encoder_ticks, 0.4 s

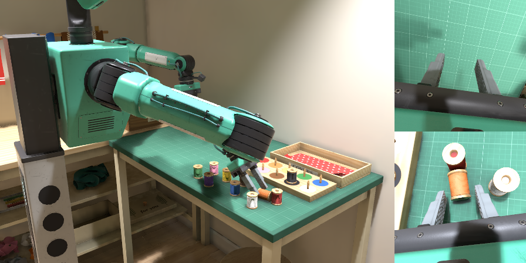R joints 66 62 -96 124 -143 103 -44, 468 -400 831, 23 -59 -77, -93 -36 0, 47. L joints 94 45 -98 112 -87 76 -16, 536 156 960, 2 -15 -99, -99 -12 0, 50. Torso joints 631. Base. Camera -277 -1254 1395, 49 81 -31, 85 -52 -2
2794,2749,956,3454,421,3218,1548,47,3116,2558,929,3324,1054,2908,1860,50,631,0,0,2048

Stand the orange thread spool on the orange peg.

2785,2747,947,3437,408,3198,1549,47,3115,2558,929,3324,1053,2907,1860,50,632,0,0,2048
